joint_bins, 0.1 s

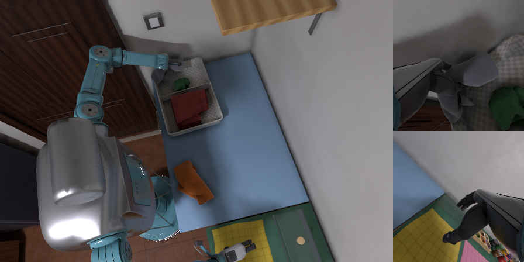R joints 2 87 -27 130 11 -42 80, 426 -363 988, 28 0 -96, 96 0 28, 80, tips 15 -1 124, 21 94 126, 4 94 125. L joints 62 79 -84 86 46 -71 110, 393 630 915, 0 0 -100, -7 -100 0, 0, tips 19 -49 122, 21 -73 124, 0 -55 129. Torso joints 382. Base. Camera 363 -256 2044, 5 37 -93, 95 -32 -7

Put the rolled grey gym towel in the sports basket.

128 128 128 128 128 128 128 214 128 128 128 128 128 128 128 128 128 127 126 128 125 127 128 130 1 128 128 128 128 128 128 128 128 128 128 128 128 128
